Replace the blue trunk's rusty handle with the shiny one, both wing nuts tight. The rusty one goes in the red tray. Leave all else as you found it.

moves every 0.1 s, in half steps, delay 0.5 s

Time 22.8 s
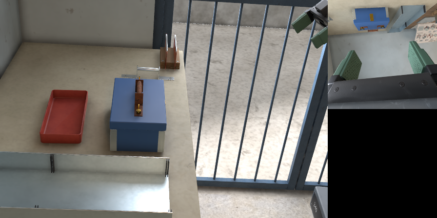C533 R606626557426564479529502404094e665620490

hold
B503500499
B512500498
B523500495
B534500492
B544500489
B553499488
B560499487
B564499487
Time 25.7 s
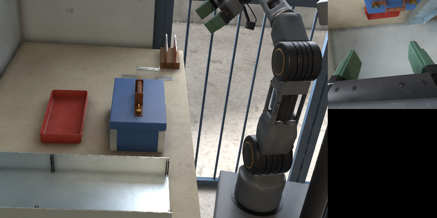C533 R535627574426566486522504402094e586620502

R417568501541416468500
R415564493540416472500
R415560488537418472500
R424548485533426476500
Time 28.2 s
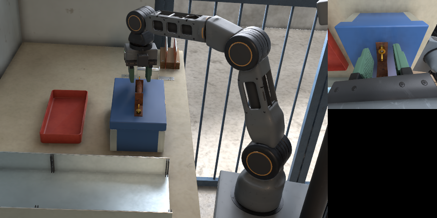C533 R490678572500600500598500521041e561624526

hold
R500500500500494500500
R500500500500462500500
R500500500500426500500
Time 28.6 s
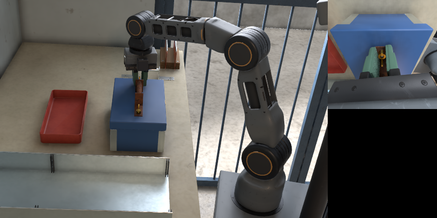C533 R490680572500600500598500522013e561625527

R500500500499410501500
R500500500499406501500
R500500500499406501500
R500500500499406501500
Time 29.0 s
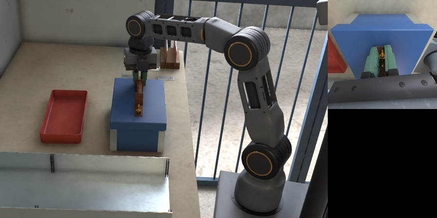C533 R490680572500600500597500523013e561625527

R500500500499406501500
R500500500499414501529
R500500500499446501500
R500500500499480501500
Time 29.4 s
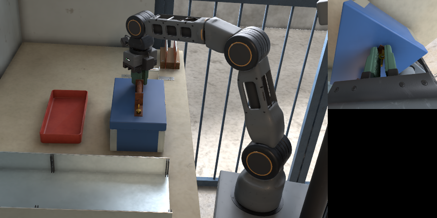C533 R490680572500600500567500575012e561625527

hold
hold
hold
hold
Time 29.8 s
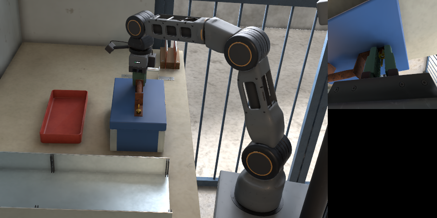C533 R490680572500600500505500600012e561625527

hold
hold
hold
R515490510
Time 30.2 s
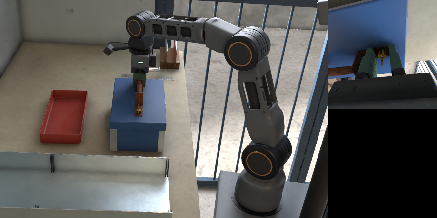C533 R490680572500600500496500600031e561625527

R532482522
R541486524
R537496523
R520500528
R501500538
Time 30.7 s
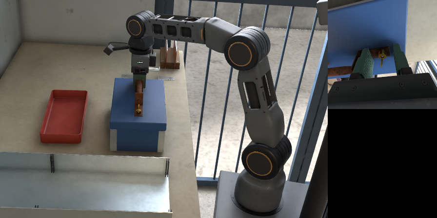C533 R491680572500600500496500600041e561625527

R487500538
R480500528
R469500511
R460502500
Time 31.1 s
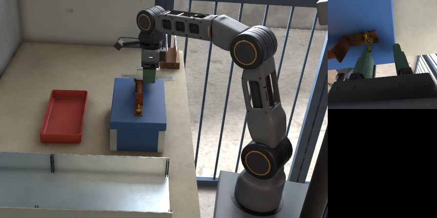C533 R498678577500600500496500600042e565623526

R453502492
R449500491
R452500485
R461500480
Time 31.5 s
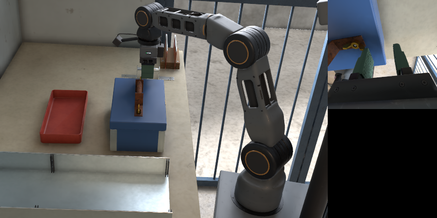C533 R495677584500600499496501600041e561625530

R481500469
R500500463
R513500465
R520500472500500500500
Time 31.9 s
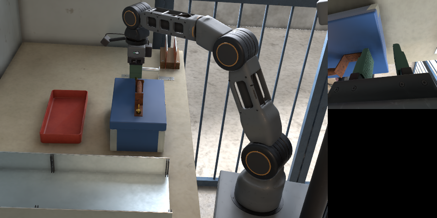C533 R485677582500600500496500600041e555629533

R530498488
R534498498
R525500503
hold
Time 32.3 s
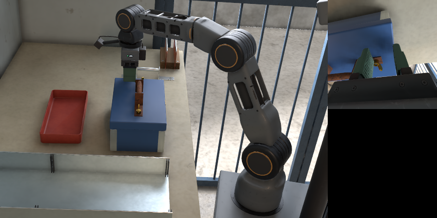C533 R483678576500600500496500600041e553629531

hold
hold
R521500504
R541498510
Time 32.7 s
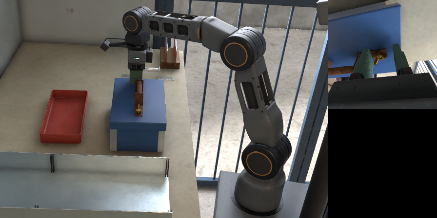C533 R488678573500600500496500600041e559626528

R549498516
R539500520
R521500530
R501500538
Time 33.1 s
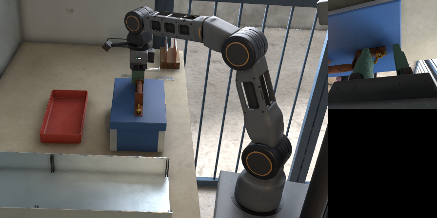C533 R489678574500600500496500600041e560625528

R487500538
R480500528
R469500511
R460500500
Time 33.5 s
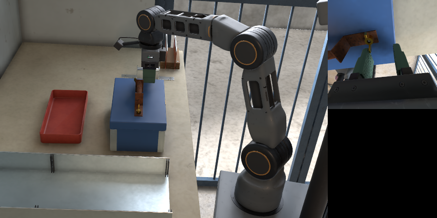C533 R498677577500600500496500600042e565623526

R453500492
R451500490
R453500487
R459500481500502500500
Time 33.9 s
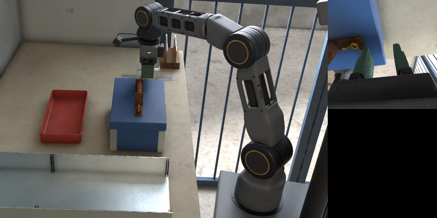C533 R495677584500600500496500600041e561625530

R479500470
R500500460
R515500463
R519500473
